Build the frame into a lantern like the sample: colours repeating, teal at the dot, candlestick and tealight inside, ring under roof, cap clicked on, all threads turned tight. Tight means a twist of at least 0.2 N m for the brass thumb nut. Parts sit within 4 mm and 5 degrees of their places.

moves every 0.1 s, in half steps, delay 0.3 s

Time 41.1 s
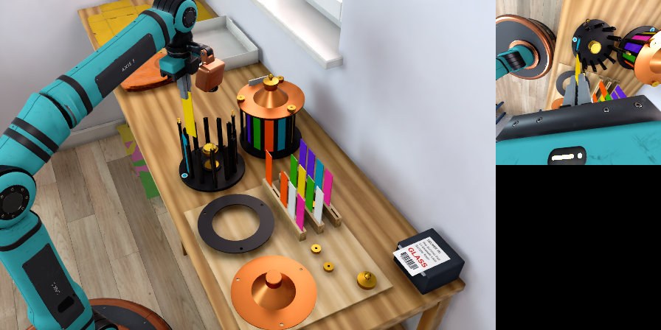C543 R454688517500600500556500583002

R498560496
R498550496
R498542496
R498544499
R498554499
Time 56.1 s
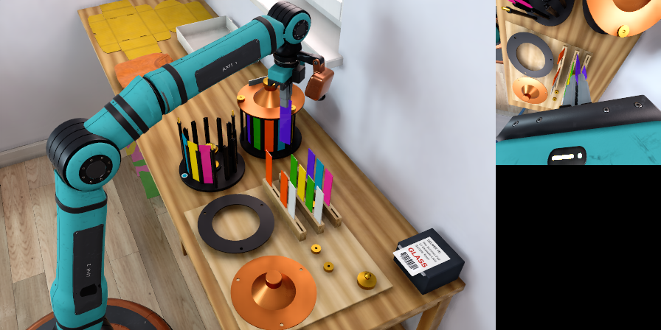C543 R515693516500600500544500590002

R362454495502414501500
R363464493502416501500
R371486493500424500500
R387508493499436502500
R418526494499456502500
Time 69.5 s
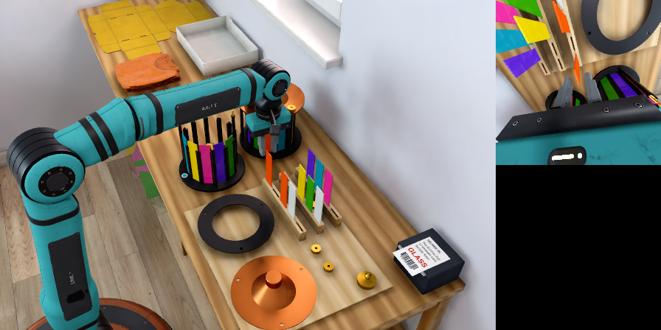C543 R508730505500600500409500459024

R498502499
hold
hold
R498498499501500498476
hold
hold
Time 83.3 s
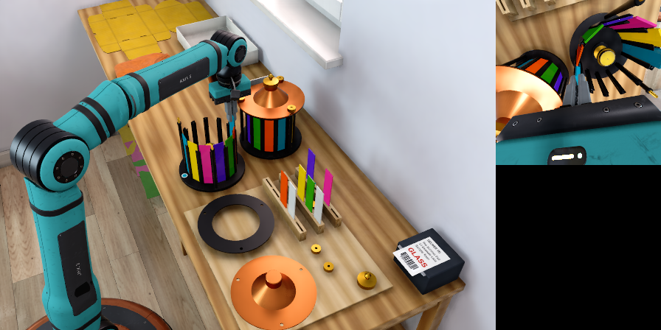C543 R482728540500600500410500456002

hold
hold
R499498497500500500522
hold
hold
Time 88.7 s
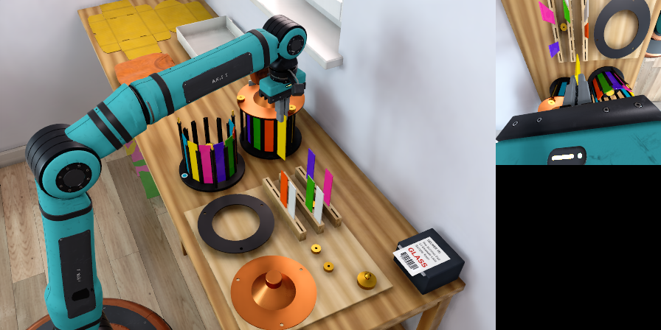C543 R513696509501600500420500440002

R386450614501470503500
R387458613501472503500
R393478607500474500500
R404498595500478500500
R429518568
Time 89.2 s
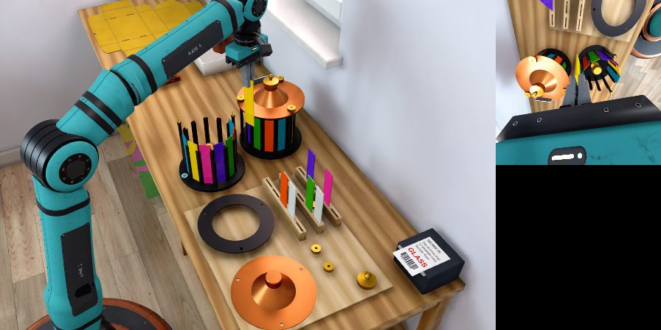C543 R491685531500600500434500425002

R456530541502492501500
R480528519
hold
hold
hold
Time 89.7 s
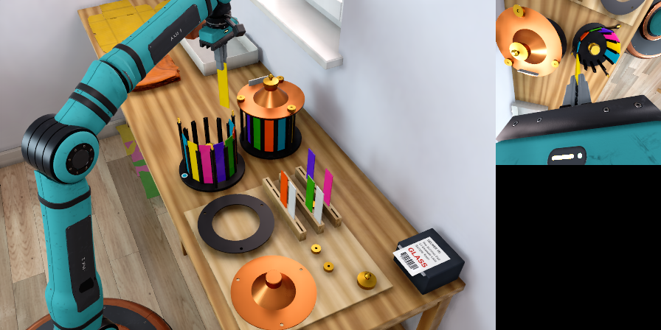C543 R476686547500600499443500418002

hold
hold
hold
R500496496
R501496494
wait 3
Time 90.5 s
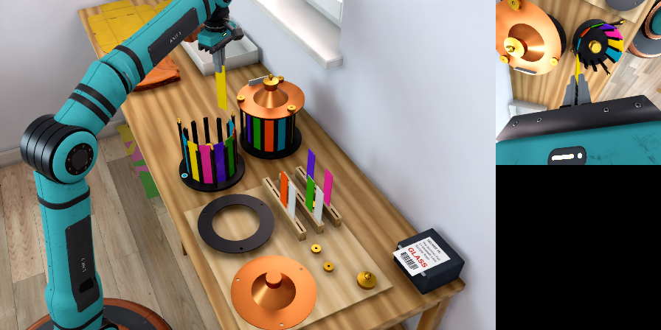C543 R475688548500600500444500417002

R499520497
R499544497
R499560497
R498562496
R498550496
R498540499
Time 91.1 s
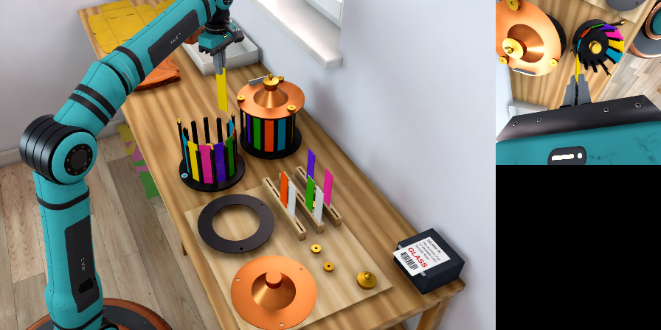C543 R475692547500600500444500417002

R499544497
R499556497
R499576497
R499592497
R499604497
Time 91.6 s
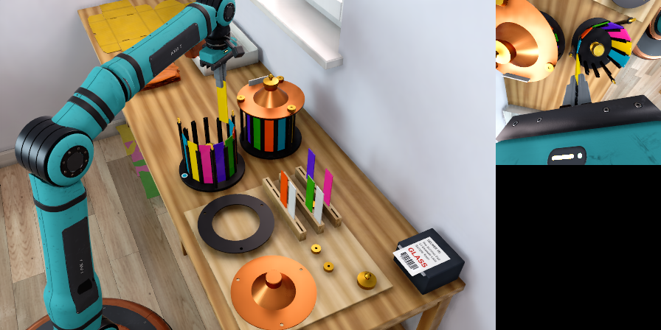C543 R475702547500600500444500417002

R499606497
R499596497
R500580496
R500560496
R499540497
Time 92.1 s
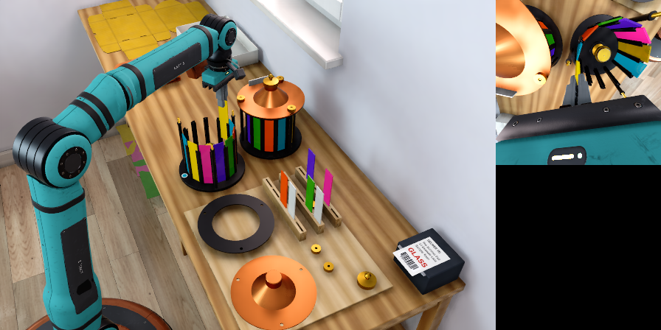C543 R475722547500600500444500417002

R499522497
R499508497
hold
hold
R499500497500500500522
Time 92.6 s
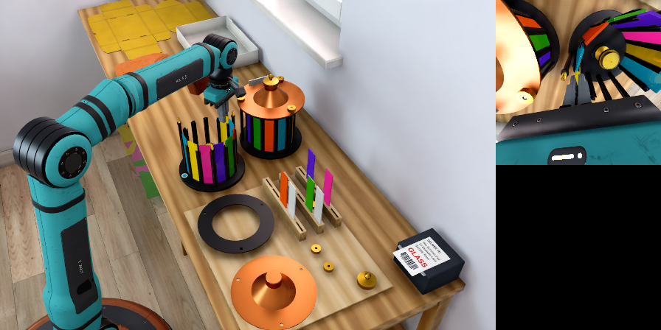C543 R475732547500600500444500417002

hold
R499498497
hold
R499480497
R499454497
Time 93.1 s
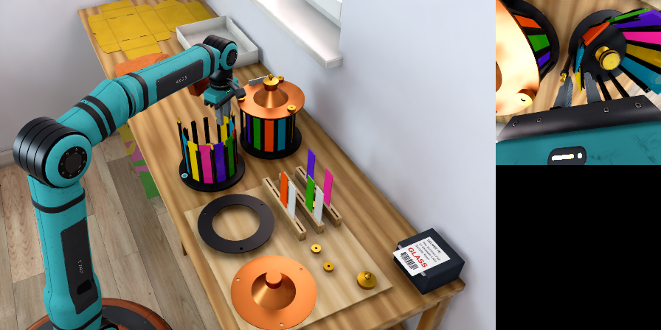C543 R475733547500600500444500417024

R504416493500502500500
R511378488500506500500
R530364471500512500500
R558372448500518500500
R586408423500524500500
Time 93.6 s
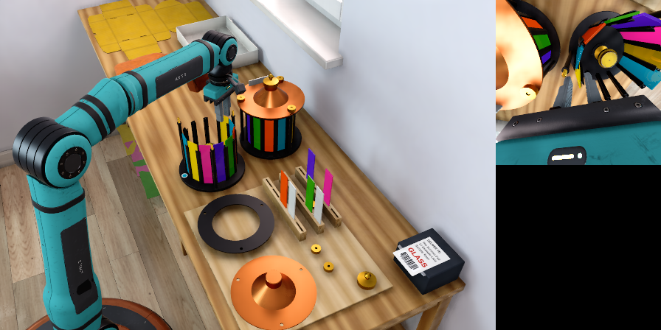C543 R475725547500600500443500418024

R610456401500526500500
R623496391500526500500
R627520386500526500500
R630530386498526499500
R630534386498528499500
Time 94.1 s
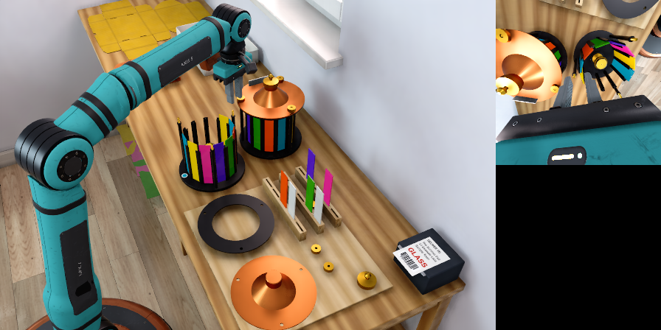C543 R490706535500600500433500426024

R630534386498528499500
R630536386498526499500
R630536386499526497500
R633536385499526497500
R629540387499526497500
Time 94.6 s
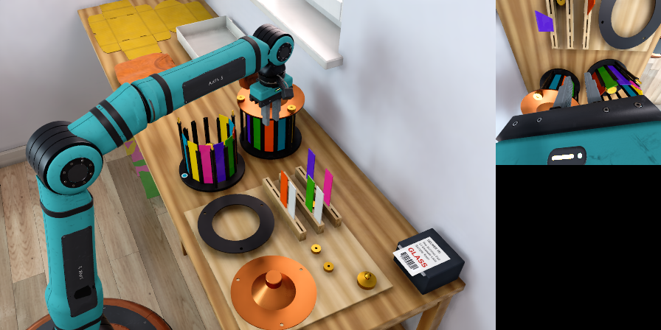C543 R515712513499600500420500440024

R624548392498524499500
R603558409498520499500
R575568434
R543570460
R519564479
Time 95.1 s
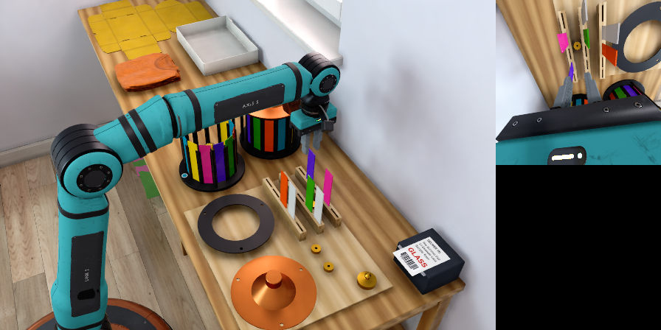C543 R540720492499600500411500454024

R507548492
R500528496
R498512499
hold
hold
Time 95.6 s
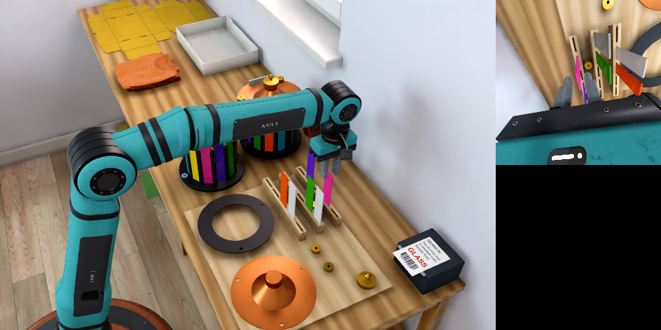C543 R548732485500600500409500457024

hold
hold
R497498501
R496498502
hold
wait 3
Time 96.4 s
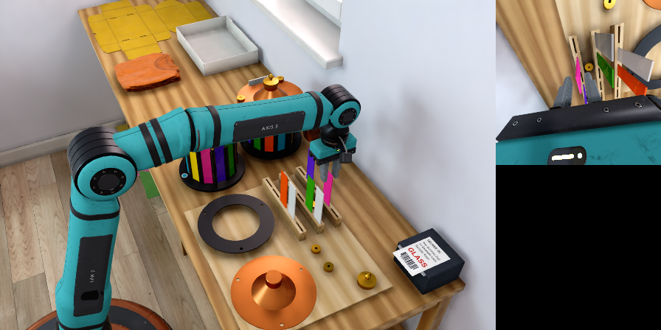C543 R548734485500600500409500457024

R497496501500500500476
hold
hold
R498498499
R498486499
R498462499
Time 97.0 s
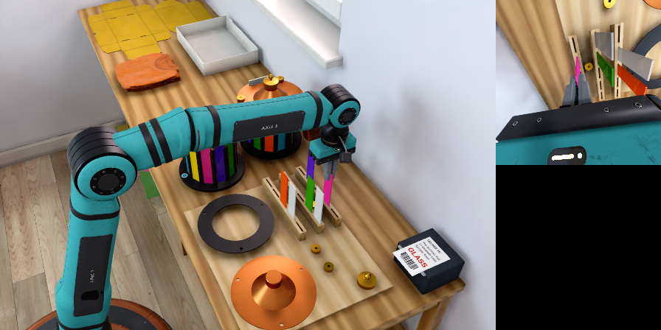C543 R548734486500600500410500457002

R497432501
R495406501
R485386510500492500500
R468370523500482500500
R445366540500470500500
R422374559500462500500
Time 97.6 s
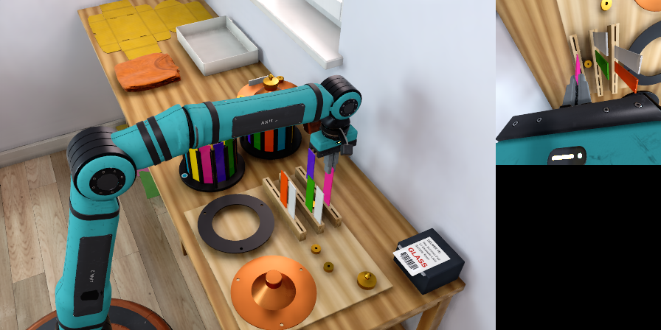C543 R548723486500600500410500457002

R404392574500458500500
R391410585500456500500
R381426591500456500500
R376440595502454501500
R373450597502454501500
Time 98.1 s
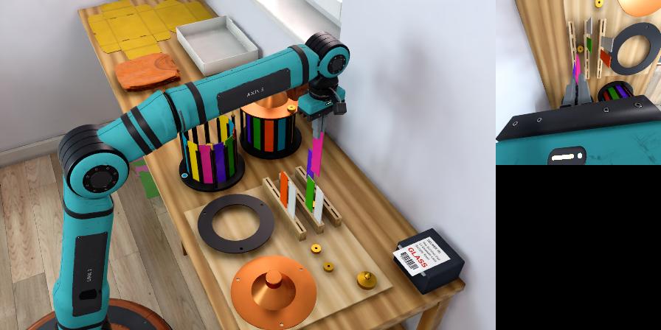C543 R536700496500600500421500439002

R372456599502454501500
R370462598502454501500
R369464600499454502500
R369466600499454502500
R369468600502454501500
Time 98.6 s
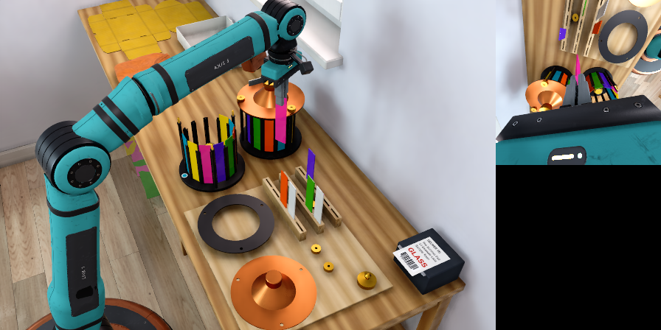C543 R511689515501600500444500417002

R369474600502454501500
R369480600502454501500
R375494597502458501500
R387510588501466503500
R410524568501476503500
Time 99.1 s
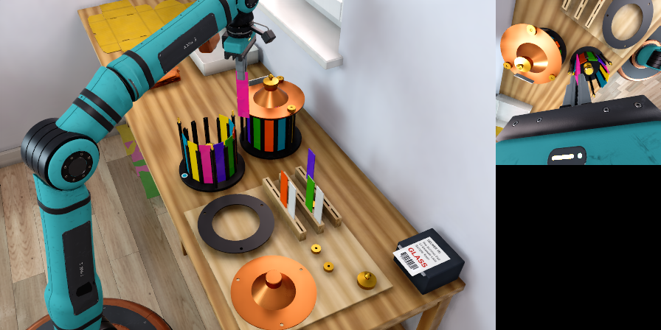C543 R486682535501600500473500404002

R439534546
R467532525502492501500
R485522510
hold
hold
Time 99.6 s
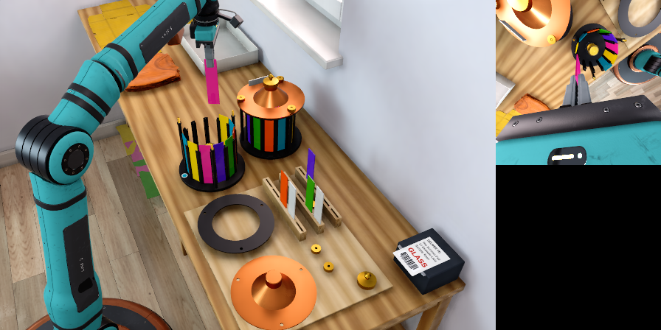C543 R467686550500600500492500400002

hold
hold
hold
hold
R500496496
R501496494
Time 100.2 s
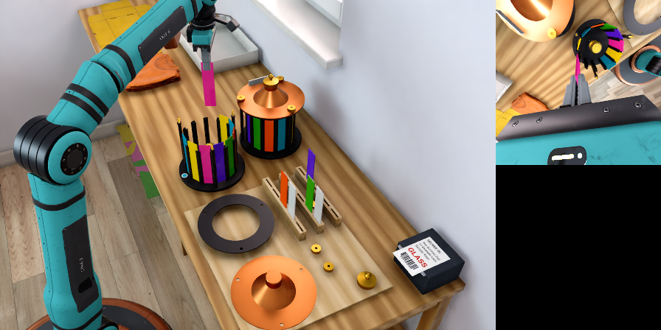C543 R466688551500600500493500400002

hold
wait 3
R499522497
R499544497
R499560497
R499560497
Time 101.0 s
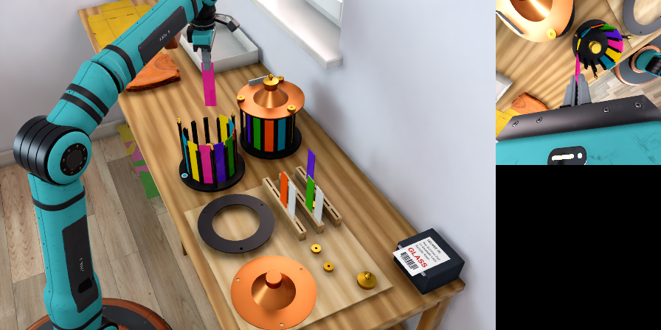C543 R466688550500600500493500400002

R498550496
R498540496
R498542496
R499554497
R500576496
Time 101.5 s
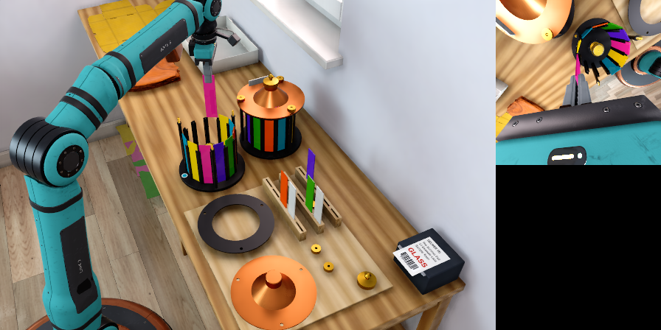C543 R466700550500600500493500400002

R499592497
R499604497
R499606497
R499598497
R500582496500500500500
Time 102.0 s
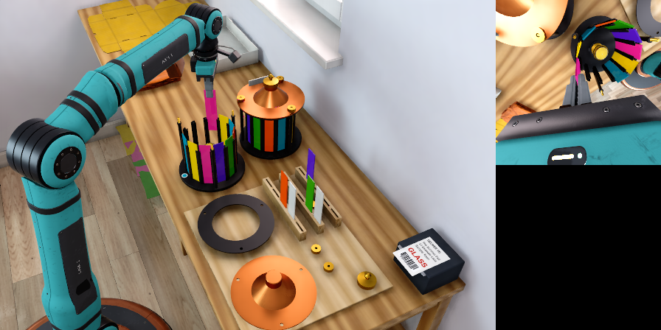C543 R466715550500600500493500400002

R499560497
R499540497
R499520497
hold
hold
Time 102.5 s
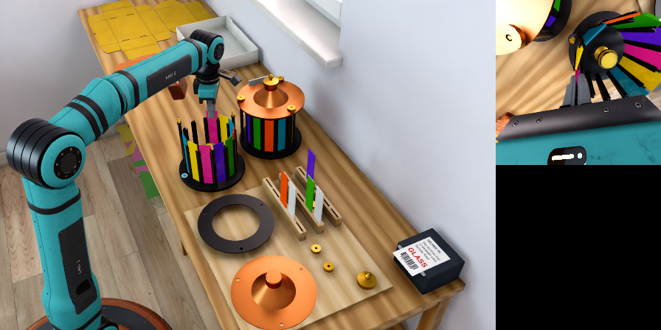C543 R466731551500600500493500400002

hold
R499500497500500500522
hold
R499498497
hold
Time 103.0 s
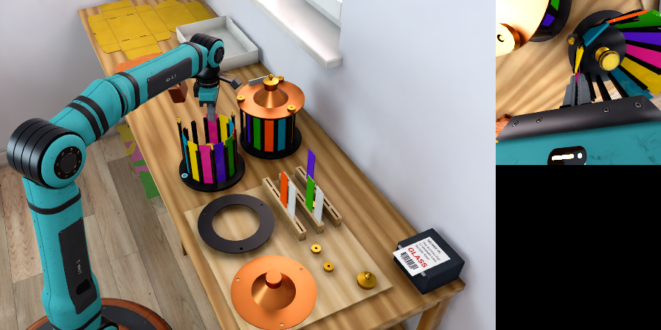C543 R466733550500600500493500400016

R499482497
R499460497
R514432487500506500500
R539414472500516500500
R574416452500530500500
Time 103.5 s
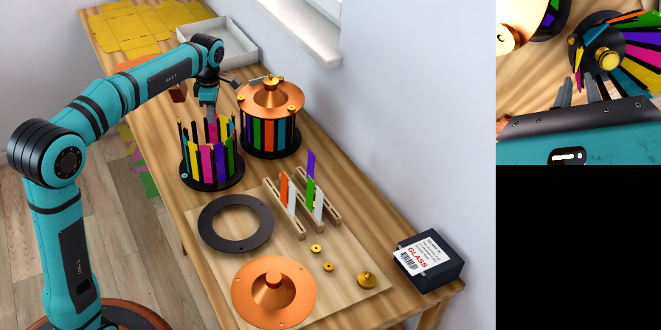C543 R466731550500600500493500400024

R602436434500542500500
R623462423500552500500
R631482416500558500500
R635496414500560500500
R636504412499562497500
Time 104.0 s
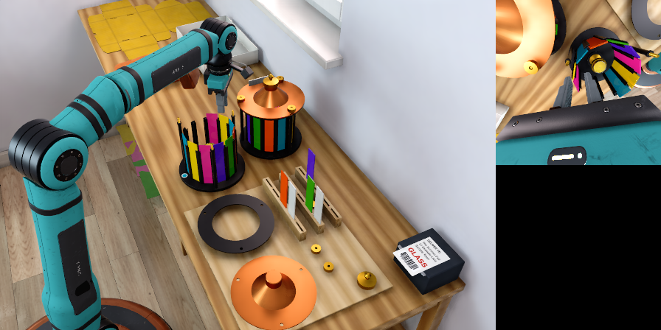C543 R480717542500600500473500404024

R638510413499562497500
R638514413499562497500
R638516413498560499500
R638518413498560499500
R632524414498558499500
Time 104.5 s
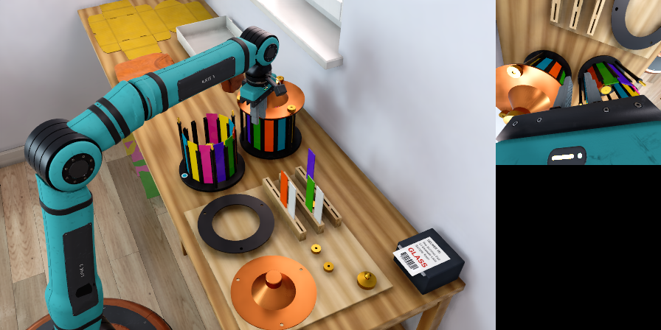C543 R507718525499600500436500423024

R626532420499554497500
R603542432499542497500
R574552452499526497500
R541556473
R519554488
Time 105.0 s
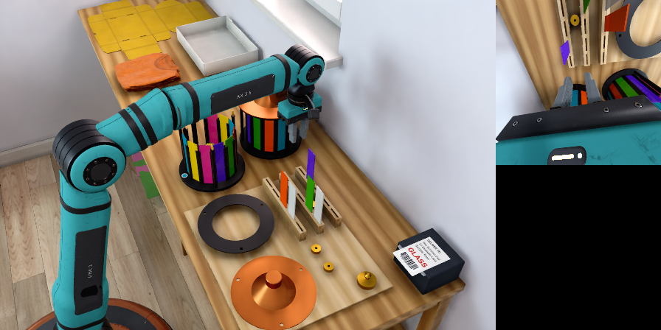C543 R533724509499600500412500452024

R506540494500502500500
hold
R499510497
R498502499
hold
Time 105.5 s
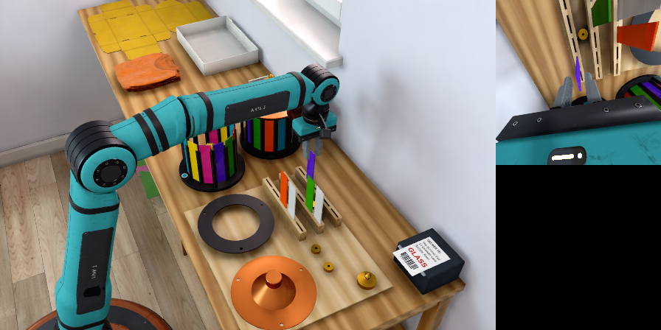C543 R538733506500600500409500458024

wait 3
R497498501
hold
hold
R497496501
hold
hold
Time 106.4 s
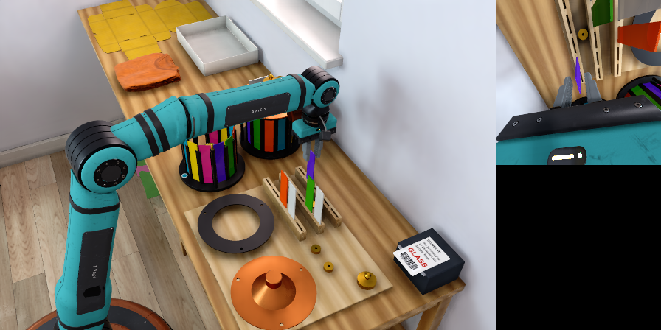C543 R538734506500600500409500458024

R498498499500500500476
R498498499
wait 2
R498486499
R498464499
R498434499
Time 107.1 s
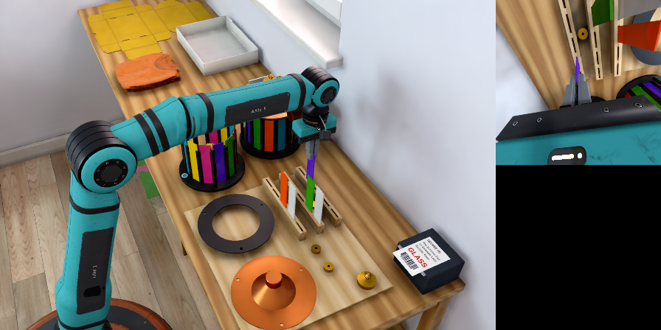C543 R538734506500600500409500458002

R496408500500502500500
R485384505500514500500
R466368515500532500500
R442366529500550500500
R416374542500562500500
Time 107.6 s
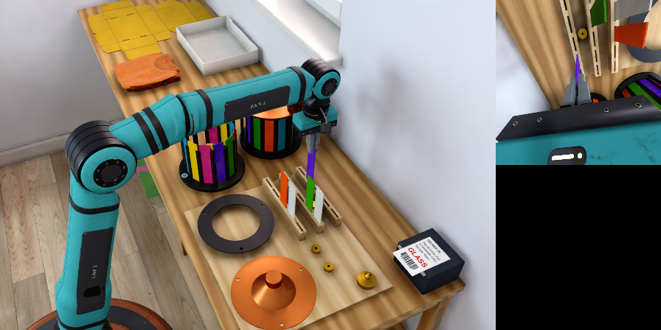C543 R538724506500600500409500458002

R394394552500570500500
R378412559500574500500
R367430567500574500500
R361446570500576500500
R357456572500576500500
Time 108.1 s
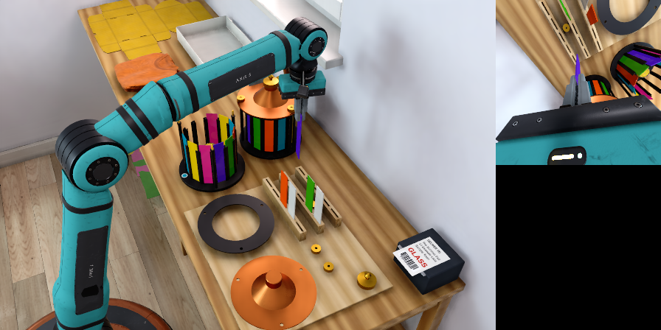C543 R525700513500600500400500494002

R355462571500576500500
R355466571502576501500
R355468571502574501500
R354472573502574501500
R353476572502574501500
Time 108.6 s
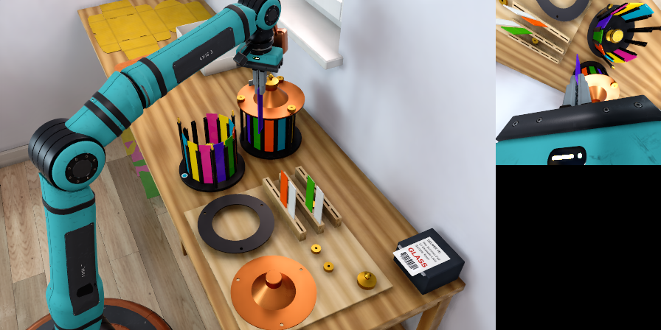C543 R497690528501600499410501544002

R359482569502570501500
R372490563502560501500
R397502551502544501500
R426514536499526502500
R454516520
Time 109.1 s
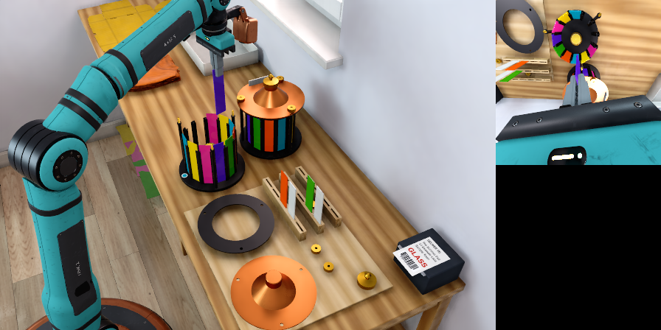C543 R469685542501600500443500582002

hold
R490504501502502501500
hold
hold
hold
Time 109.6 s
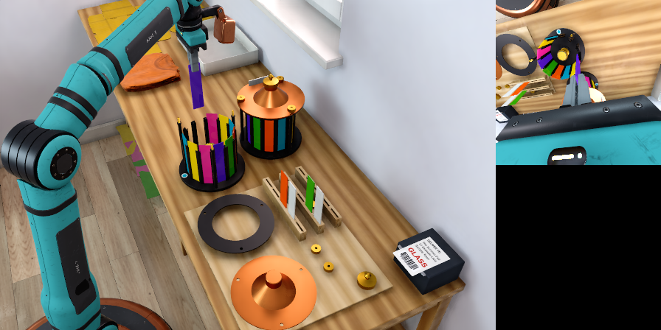C543 R457688549500600499456501590002

hold
hold
R500496496
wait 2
R500520496
R500544496
R500560496
R500560496
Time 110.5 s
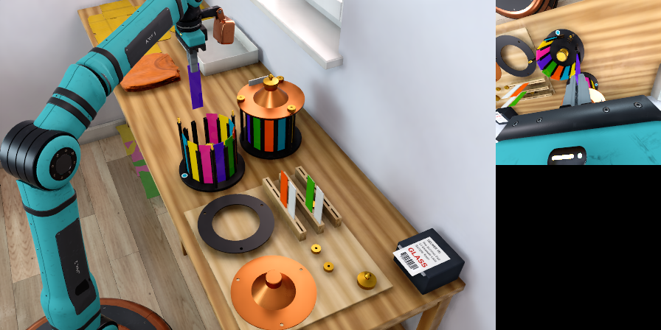C543 R457688549500600500456500590002

R499550497
R499540497
R501542498
R499554497
R499576497
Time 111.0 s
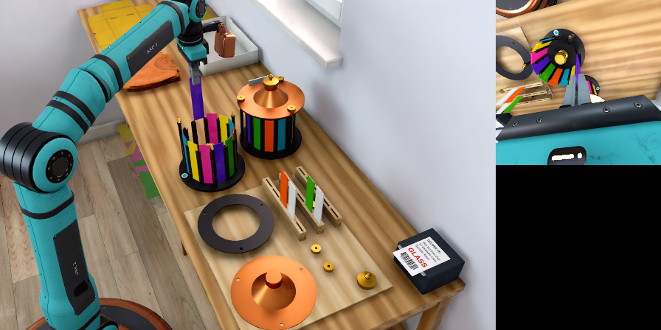C543 R457700549500600500456500590002

R499594497
R499604497
R499606497
R498596496
R498582496
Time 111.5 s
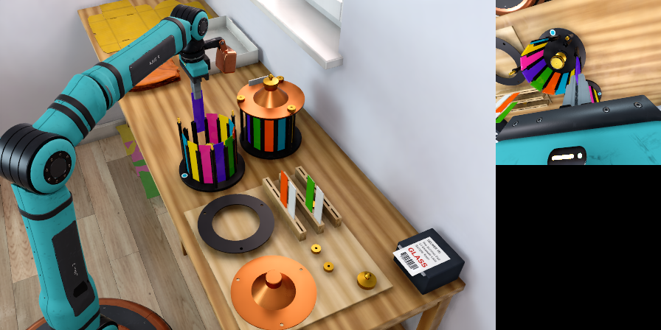C543 R457715549500600500456500590002

R498560496
R499540497
hold
R500508496
hold
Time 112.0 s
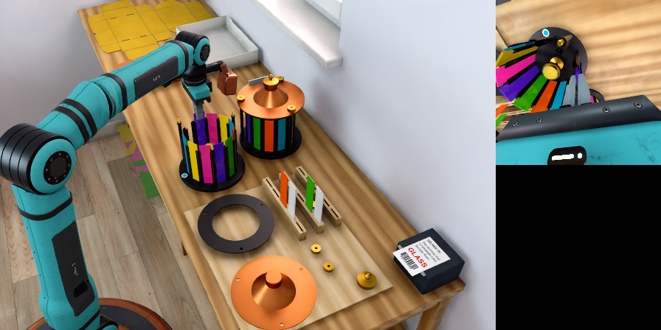C543 R457731549500600500456500590002

hold
hold
R499498497500500500522
hold
hold
hold
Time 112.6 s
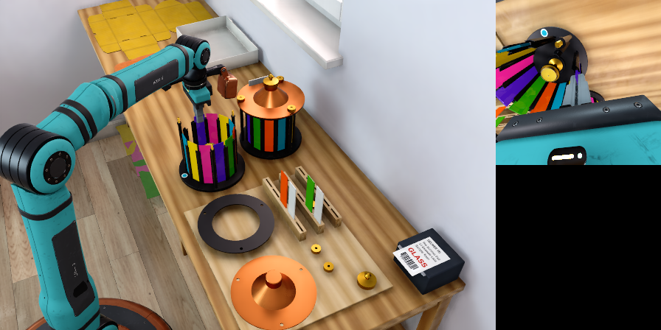C543 R457732549500600500456500590002

R499482497
R499456497
R516430484500492500500
R543414460500480500500
R576418433500464500500
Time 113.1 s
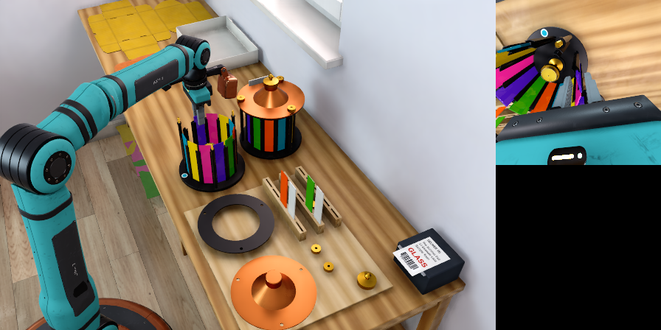C543 R457731549500600500456500590024

R600438410500446500500
R614462395500434500500
R622480388501426498500
R626494385499424497500
R627502386499424497500
